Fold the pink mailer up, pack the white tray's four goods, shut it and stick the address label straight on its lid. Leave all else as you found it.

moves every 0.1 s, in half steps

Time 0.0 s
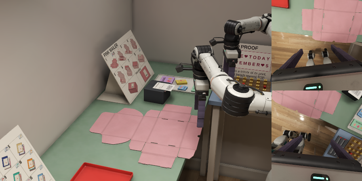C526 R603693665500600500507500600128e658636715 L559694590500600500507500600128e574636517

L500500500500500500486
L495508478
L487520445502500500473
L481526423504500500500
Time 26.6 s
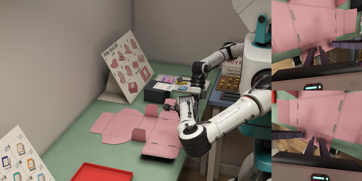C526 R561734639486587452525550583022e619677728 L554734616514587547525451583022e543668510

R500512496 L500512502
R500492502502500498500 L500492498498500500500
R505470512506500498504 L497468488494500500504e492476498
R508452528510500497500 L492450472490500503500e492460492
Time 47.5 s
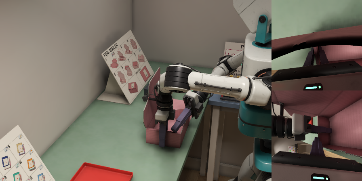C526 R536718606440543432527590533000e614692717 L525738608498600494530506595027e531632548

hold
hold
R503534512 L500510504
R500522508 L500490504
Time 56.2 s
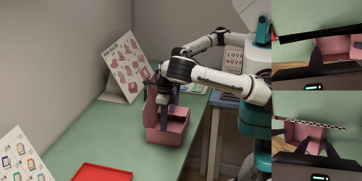C526 R540724656490594466528535589064e604657728 L526720610498600494529506595000e533623545

R496522496537500490495
R498528500535500490500
R500532506533500490473
R503540518527500490500
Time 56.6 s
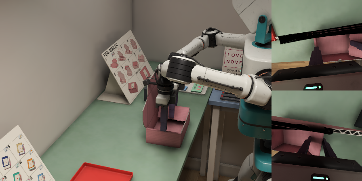C526 R540729658498600494530506595040e590655719 L526720610498600494529506595000e533623546

R505548516518500493490
R505538520512500495490
R505520516510498497481
R503510512508500498500
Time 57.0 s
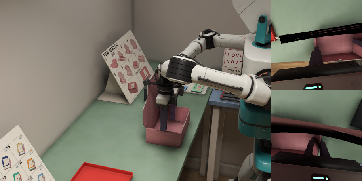C526 R541735661501600505530495595017e587656716 L526720610498600494530506595000e533623545

R502504500504500498492
R500502500
R500502498
R500502498
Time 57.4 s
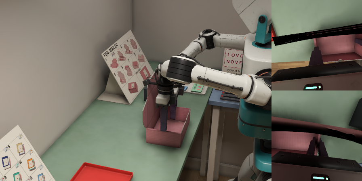C526 R541734662501600505530495595013e587656716 L526720610498600494529506595000e533623545

R500502498504498496496
hold
hold
R500504496504500498500
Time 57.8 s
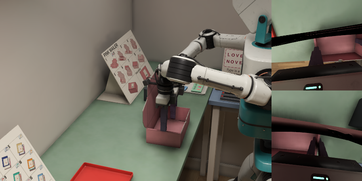C526 R541734662501600506530494595011e587656716 L526720610498600494529507595000e533623545

hold
hold
hold
hold
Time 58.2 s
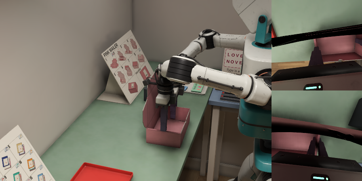C526 R541734662501600506530494595011e587656716 L526720610498600494529507595000e533623545

R500502496
L502514502
L500496502e502492498
L502478504504500498500e506482492
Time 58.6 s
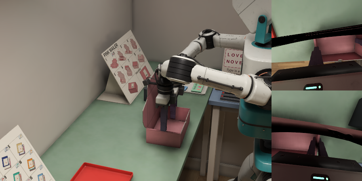C526 R541734662501600506530494595011e587656716 L526720610498600494530506595000e533622545

L509464513514496499500
L516466525524494499500
L520480531530490498500
L524492537532490496500
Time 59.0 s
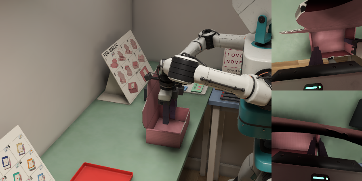C526 R541734661501600506530494595011e587656716 L529714615499600510525491596000e534620538

L528498538532490496500
L528500540534488496500
L528500538534488496500
L526500538534490498500e502516470
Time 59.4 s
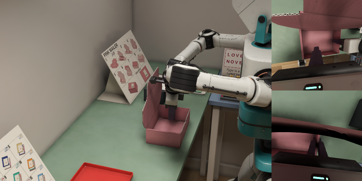C526 R541734661501600506530494595011e587656716 L535713623500594534516466593000e535624530

L526498538534490498500e502514474
L526498538534490496500
L526498536534490496500
L526498536532488498500
